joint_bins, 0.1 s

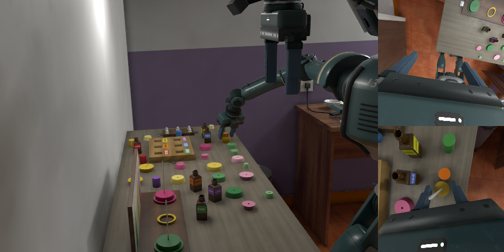R joints 55 95 -83 75 72 -48 -116, 323 -751 33, 15 -44 -88, -94 -34 1, 48. L joints 144 42 -108 91 -50 109 -131, 395 223 435, 0 0 -100, 0 -100 0, 110. Torso joints 366. Base. Camera 612 898 554, -7 -96 -27, -100 9 -4

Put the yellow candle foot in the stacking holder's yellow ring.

128 128 128 128 128 128 128 78 128 128 128 128 128 128 128 255 128 128 128 128
